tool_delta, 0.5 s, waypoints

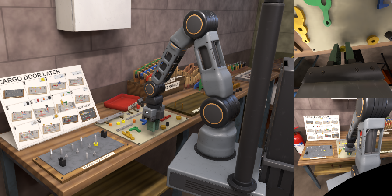R 44 525 1109, -1 100 0, 65 0 76, 17. Base. Camera 562, 1 33 94, 100 -3 0

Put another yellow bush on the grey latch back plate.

R516456454500500500483 B500500500
